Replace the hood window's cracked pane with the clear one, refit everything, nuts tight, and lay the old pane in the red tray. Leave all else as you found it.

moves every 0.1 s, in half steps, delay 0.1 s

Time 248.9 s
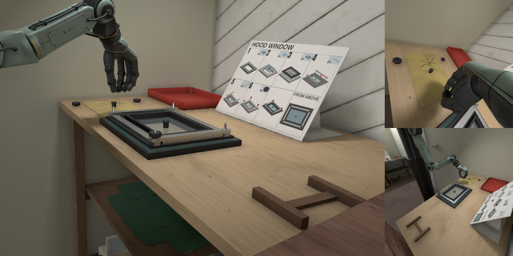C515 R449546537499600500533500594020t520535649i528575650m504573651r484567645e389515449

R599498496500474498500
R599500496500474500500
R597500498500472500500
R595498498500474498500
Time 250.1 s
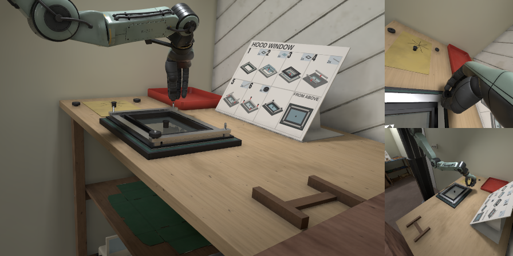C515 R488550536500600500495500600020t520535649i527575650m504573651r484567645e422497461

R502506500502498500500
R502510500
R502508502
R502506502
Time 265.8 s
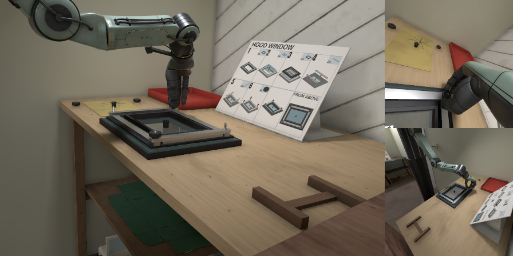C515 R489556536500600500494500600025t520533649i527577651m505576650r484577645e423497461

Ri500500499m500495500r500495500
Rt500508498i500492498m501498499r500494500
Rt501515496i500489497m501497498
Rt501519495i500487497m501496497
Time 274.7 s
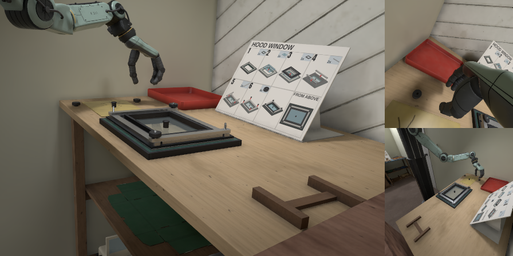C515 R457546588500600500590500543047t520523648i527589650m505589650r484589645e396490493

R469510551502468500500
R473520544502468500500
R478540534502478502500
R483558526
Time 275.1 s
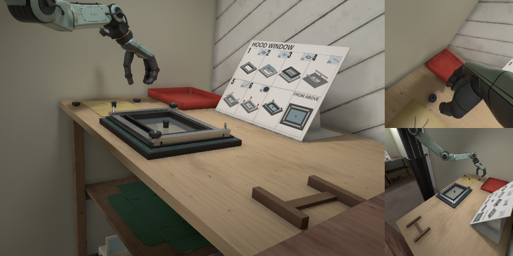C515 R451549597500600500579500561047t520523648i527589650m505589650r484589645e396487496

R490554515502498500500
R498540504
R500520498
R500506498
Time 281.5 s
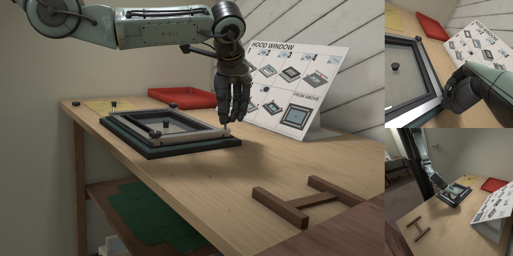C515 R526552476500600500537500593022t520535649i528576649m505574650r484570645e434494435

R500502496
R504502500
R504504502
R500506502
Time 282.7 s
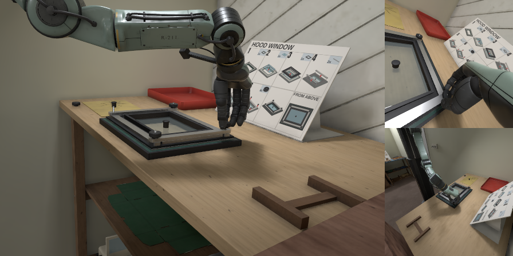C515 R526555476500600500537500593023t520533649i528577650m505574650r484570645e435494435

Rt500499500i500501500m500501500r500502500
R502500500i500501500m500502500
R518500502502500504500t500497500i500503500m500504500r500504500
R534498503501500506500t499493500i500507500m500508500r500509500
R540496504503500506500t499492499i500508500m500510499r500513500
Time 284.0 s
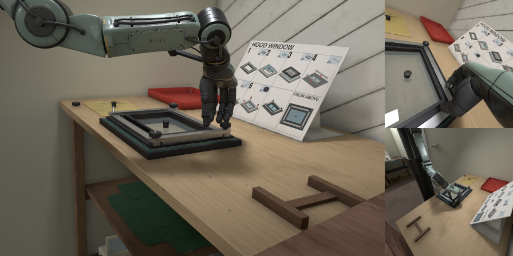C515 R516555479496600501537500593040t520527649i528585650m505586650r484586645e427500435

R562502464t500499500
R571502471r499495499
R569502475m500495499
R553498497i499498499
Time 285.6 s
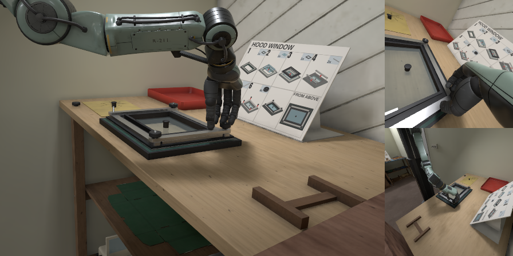C515 R523555473495600502536500593042t519527649i527586650m506590651r483587645e437492433

R553498495m500496499
R534498526i500496499m500499500
R499498546r500501500
R467498543m500501500
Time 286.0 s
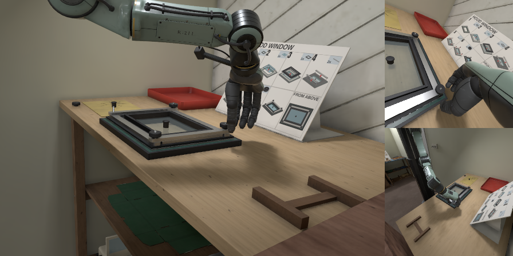C515 R533555475494600502536500593039t519527649i527585650m505585650r484586646e444484435

R443502530
R429500521
R429500507t506507499
R446500482t502502499
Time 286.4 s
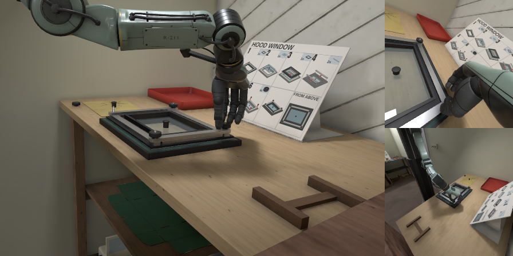C515 R520555480496600502537500593041t519526649i527585650m505586650r484587646e430498436

R478502464
R526502458t499499500
R562502464
R573502471r500495499
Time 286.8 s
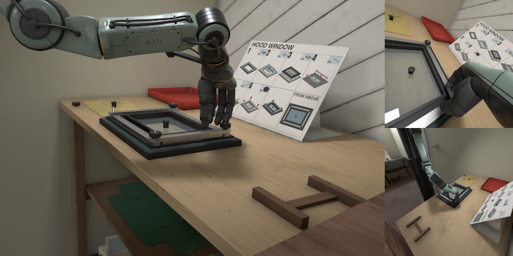C515 R517555475496600502536500593040t520527648i527585650m505586650r484591646e428499434

R571500475m499495499
R555498496m500496499r500499500
R532498525m500499500
R499498546
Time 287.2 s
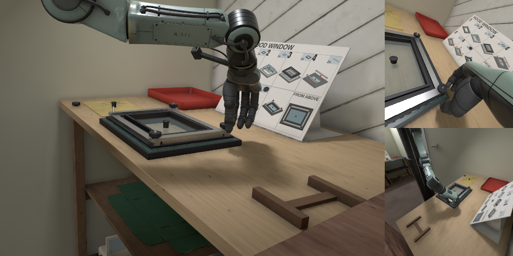C515 R532556472494600502536500593041t519526648i527586650m505586650r484586645e445483434

R467498543
R443502530
R430500519t504503500
R429500507t506507500
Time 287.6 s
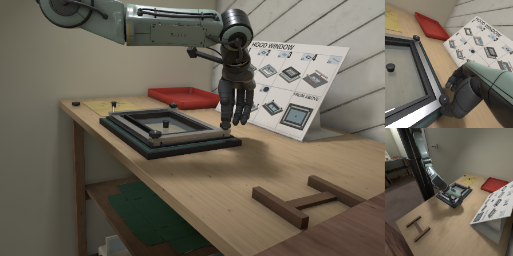C515 R526556479495600501536501593046t515521649i527586650m505586650r484586645e438491436

R448500483t502503500
R478502464t500501500
R526502460
R564502464t499499500
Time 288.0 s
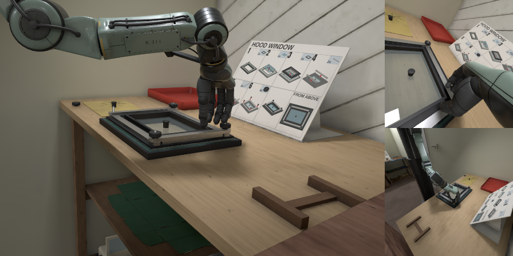C515 R516555476496600502536500593040t520527649i527586650m505586650r484589646e428499434

R574502469
R569500475
R553498495m500496499
R534498526
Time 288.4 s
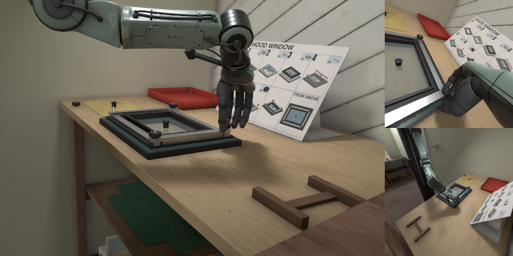C515 R528556472494600502536500593043t519526649i528589650m505586650r484586645e440489433

R501498546m500500499
R467498543m500501500
R443502530
R430500519t504503500
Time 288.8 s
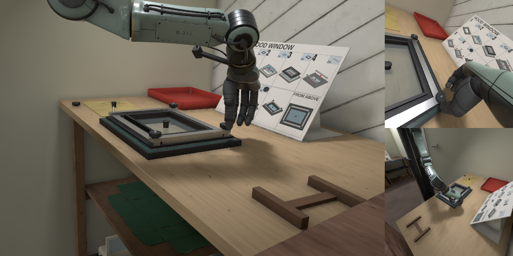C515 R528556479495600501537501593045t515521649i527586650m505586649r484586645e438491436

R429500507t505507500
R448502483t502503500
R478502464t500501500
R526502460
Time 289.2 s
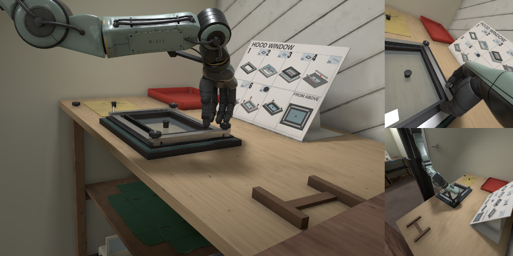C515 R515556478496600501537500593040t520527649i527586650m505586650r484586645e426501434

R564500464
R574500469
R569500475m499495499
R553498495
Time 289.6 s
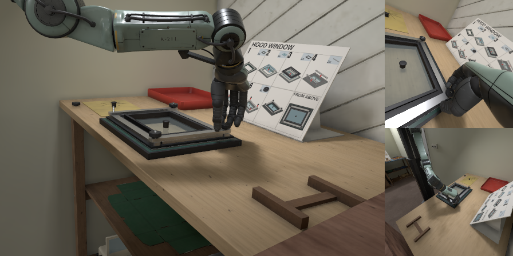C515 R527556472494600502536500593042t520527649i528589650m505587650r484586645e441489433

R533498528
R501498546
R468498541
R445502529
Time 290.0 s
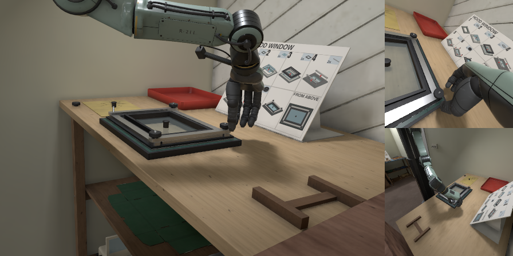C515 R532555476495600502536500593040t520527649i527586650m505585650r484586645e445484435

R431500521
R431500509t505506499
R445502484t502503500
R471502465t500501500
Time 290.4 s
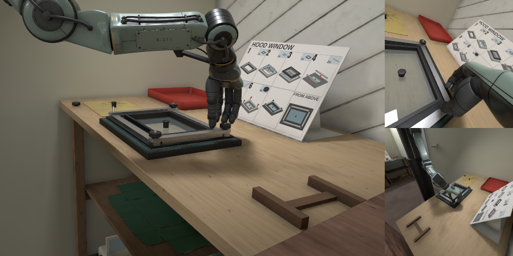C515 R519555480496600502537500593040t519526649i527586650m505585650r484586645e430498436

R520502460t500499500
R562502464
R576502470
R571502475
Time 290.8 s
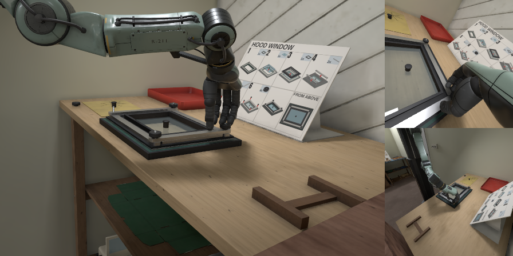C515 R521556474495600502536500593042t520527648i527586650m505590650r484588646e432496433

R541498490498502496500m500496499
R497496514497502492500
R468498533497500490500
R475500526
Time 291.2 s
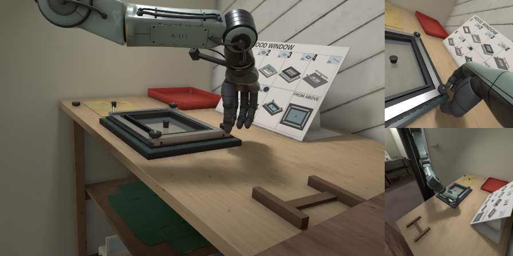C515 R529556472497600501537500593040t520526648i527586650m505585649r484586645e439490433

Rm500501500
hold
hold
R500498500
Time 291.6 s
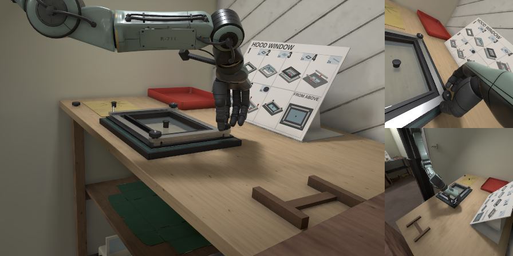C515 R526556476500600500536500593041t520526648i527586650m505586649r484586645e435494435

hold
R512498503500500502500
R528500503502500504500
R540500502503500506500
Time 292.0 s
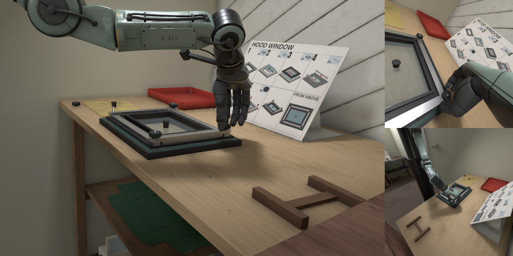C515 R528556476499600500536500593041t520526648i527586650m505586649r484586645e439490435

R528500505503500506500
R490498517
R455500526
R435500524t501501500
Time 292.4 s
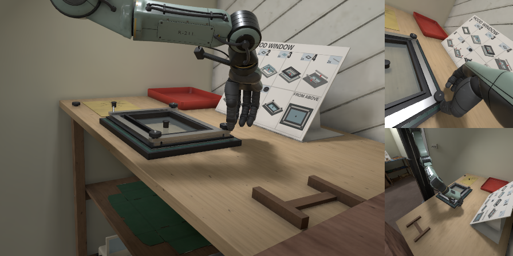C515 R531556478495600502536500593042t519525648i527586650m505586649r484586645e443486436

R424500516t505506500
R436502495t503506500
R455502471t501502500
R500500460
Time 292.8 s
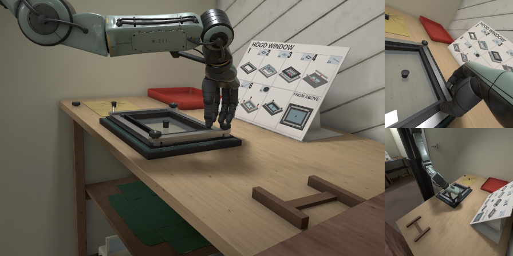C515 R516556479496600502536499593040t520527649i527586650m505586649r484586645e426501435

R548500461t499499500
R572500467
R571502475498502502500m500498500r500496499
R562500484m500494499r500499500
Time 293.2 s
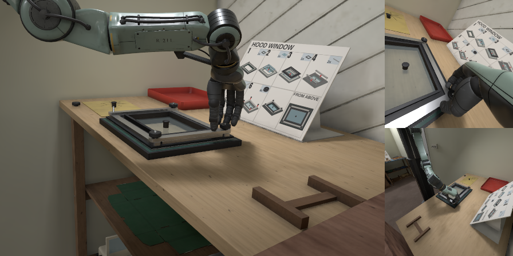C515 R523556473495600503535499594042t519527649i527586650m505591650r484587646e435494433

R543498510m500498500
R516498540
R483498547
R456500536
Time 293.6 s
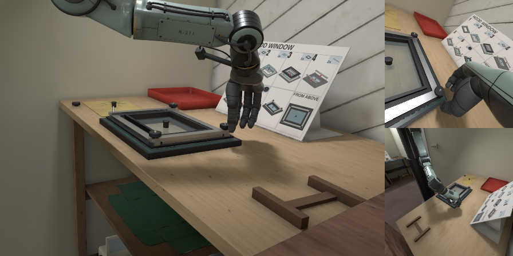C515 R532556475494600502536500593040t519527649i527586650m505585650r484586646e445483435

R439502524
R426502517t506505500
R434500497t505507500
R455500473t501502500
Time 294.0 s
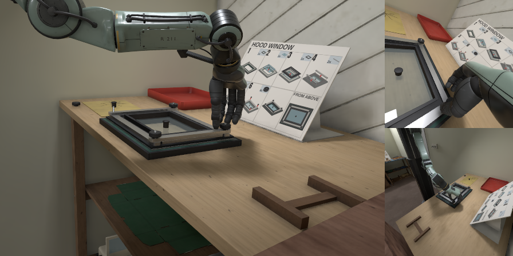C515 R519556481496600502536500593041t519526649i527586650m505586650r484586646e428499436

R496502459
R544502460t499499500
R570502467
R571502473
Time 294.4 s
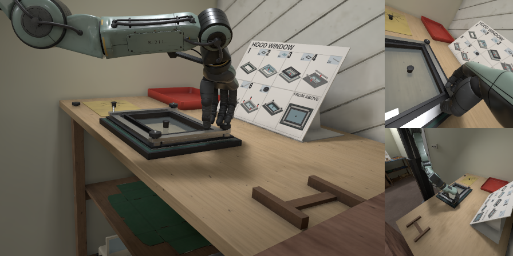C515 R521556474495600502536500593042t520527649i527586650m506590651r484588646e434495433

R565500478
R546496507
R522496538i500497500
R487498547
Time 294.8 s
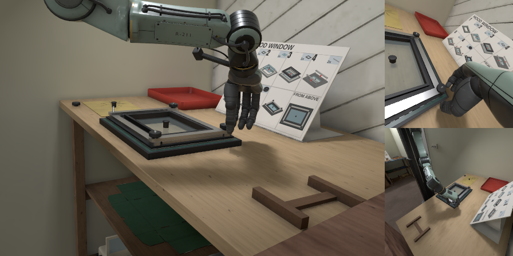C515 R532556473494600502536500593040t519527649i527586650m505586650r484586646e445483435

R458500538
R439502526
R426502517t507504500
R432504501t507507500
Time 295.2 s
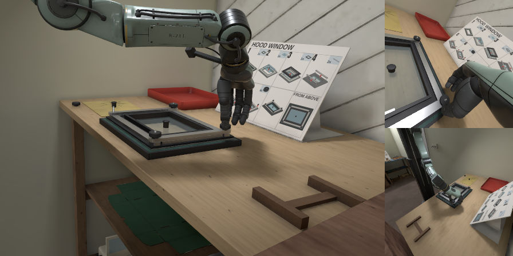C515 R526555479495600501537500593045t514521649i527585650m505586650r484586646e437492436

R450502475t502502500
R490502461
R542500460t499499500
R570500465
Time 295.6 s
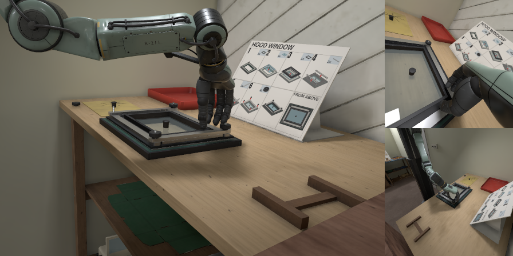C515 R516556476496600502536500593039t521527649i527585650m505586650r484590646e430498434

R571502473
R565500476
R526498499499502494500i499497499
R479498526497502490500
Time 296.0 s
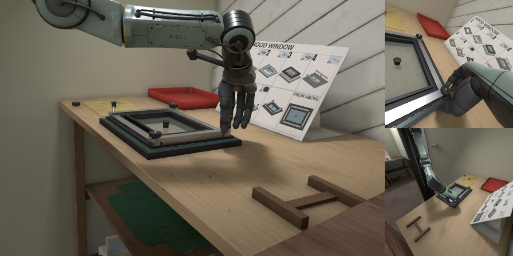C515 R529556471494600502536500593042t520527649i528588651m505586650r484586646e441488433

R466500533497500490500
R482500516
R498502504498500500500
hold
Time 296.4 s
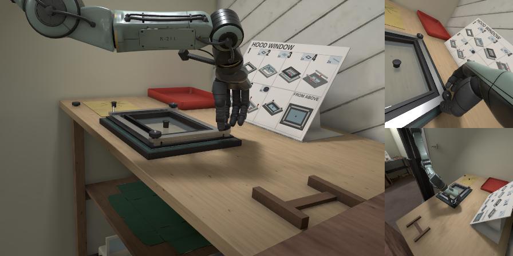C515 R526556476501600500536500593040t520527649i527585650m505586650r484586646e434494435

R502500498i500501500r500499500
Rt500504500i500497500m500496500r500496500
Rt500505500i500496500m500495500r500495500
Rt500505500m500495500r500495500
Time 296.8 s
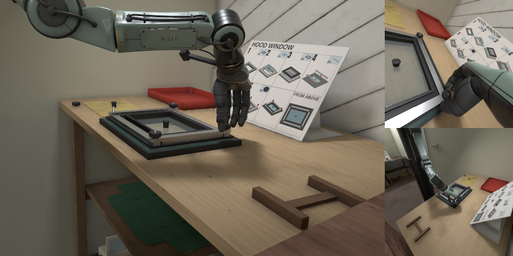C515 R526556476500600500536500593037t520528649i527584650m505584650r484584646e435494435

Rt500504500i500496500m500495500r500495500
Rt500504500i500496500m500495500r500495500
Rt500504500i500496500m500495500r500495500
Rt499504500i500496500m500495500r500495500
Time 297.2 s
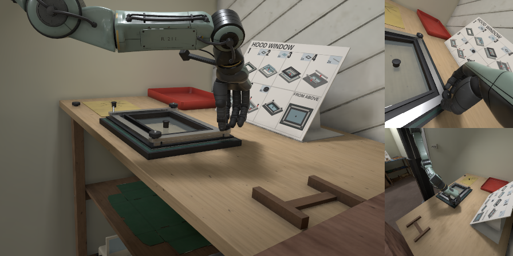C515 R526556475500600500536500593027t520533649i527580650m505578650r484578646e435494435

Rt500499500i500496500m500495500r500495500
Rt500501499i500501500m500499499
Rt501510498i500497499m500498499
Rt502519495i500493498m500496498
Rt502524493i499489497m500494498
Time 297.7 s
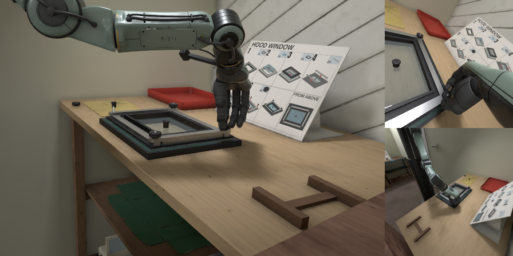C515 R526556476500600500536500593023t520534649i527577650m505575650r484572646e435494435

R500500502500510500500t502522493
R502500502500526500500i499489496m501492497r500499500
R502500502500536500500
R502500502500538498500i500489497
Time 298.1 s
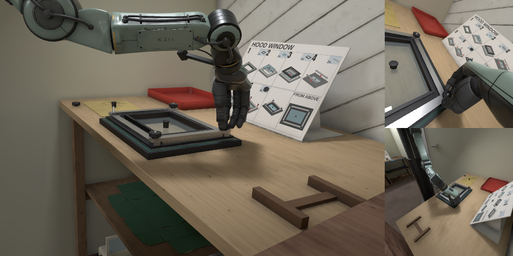C515 R526556475500600500545500589020t519536648i527576649m505575650r484571646e432496435

R502500500500540498500
R504500500500540500500
R504500500500538500500
R504500500500538498500t507521494
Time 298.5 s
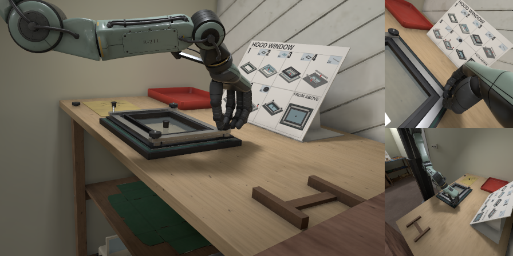C515 R526556476499600500569500573019t517537648i528575649m505575650r484571646e424502436

R504500500498532498500
R502498500498522500500
R502500500500516500500
R504500500500514498500
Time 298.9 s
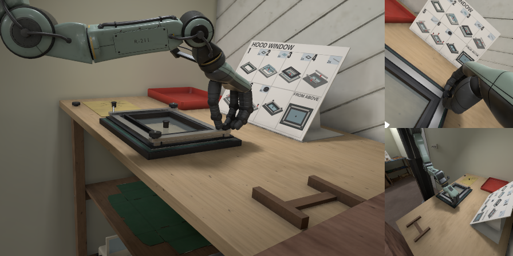C515 R526556476500600500583500555019t517537648i528574649m505575650r484571646e420505437

R502498498500514500500t508522493
R504500498500514500500
R504500498498520500500
R502498498498530500500
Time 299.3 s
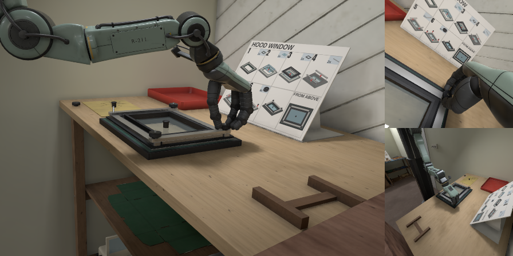C515 R526556476500600500588500547019t517536648i528574649m505575650r484571646e418506438

R502500498500536500500t508522493
R502500498500540498500
R502500498500540498500
R504500498498538500500
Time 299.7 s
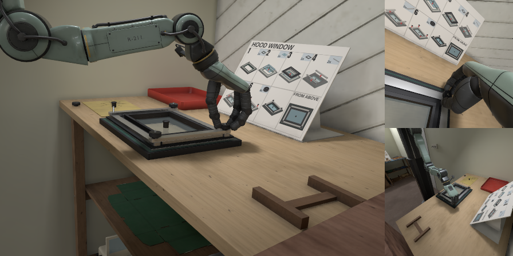C515 R526556476500600501598500519019t518537648i528574649m505575650r484571646e415507441

R504500498498532500500t509522493m500491496
R502500498500522500500
R502500498500516500500
R502500498498514500500
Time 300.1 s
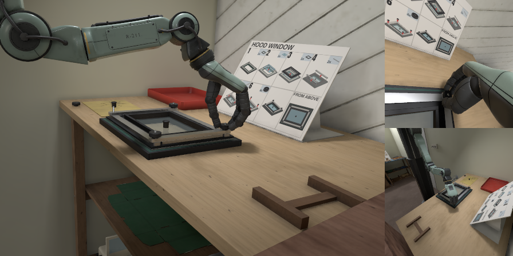C515 R526556476500600501600500499019t517536648i528574649m505575650r484571646e415507443

R500500500500500500500t511522493i498491497
hold
hold
hold
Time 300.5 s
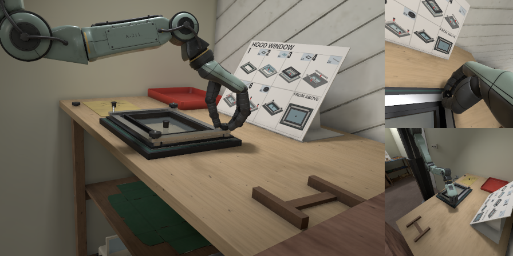C515 R526556476500600501600500499020t518536648i528575649m505575650r484571646e415507443

hold
R502500498500504500500
R502500496500514500500t501518494
R502500496498526500500
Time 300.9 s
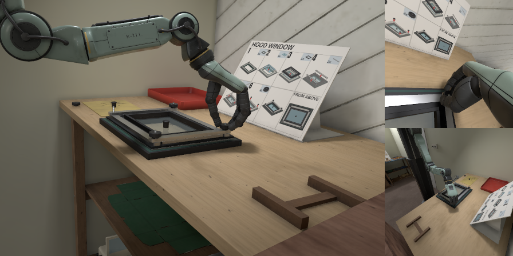C515 R526556476500600501600500497017t526539648i527574649m505575650r484571646e415507444

R502500496498534502500t499518494
R503500494498538502500
R503500494498538500500
R501500492500538500500t502520494i499494498m501489496
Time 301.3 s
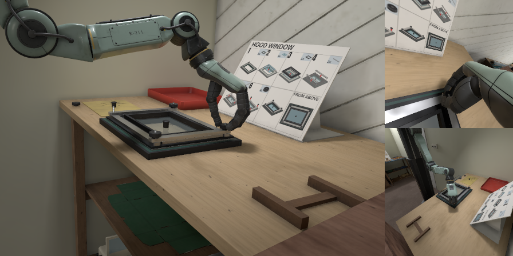C515 R526556477500600500597500476018t522538648i527572649m505576650r484571646e417505447

R499500490500538500500
R497498490498538502500t499517495m501488496
R497500490498540502500
R497500492498540502500
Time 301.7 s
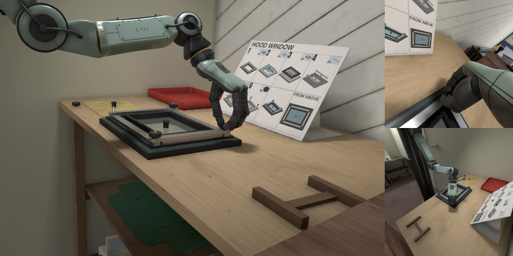C515 R527556477500600501587500450016t524539648i527572648m505576650r484571646e420502451

R497500490498538502500t499519494
R495500489498538502500
R493502489498538502500i500498499
R493502491498536502500
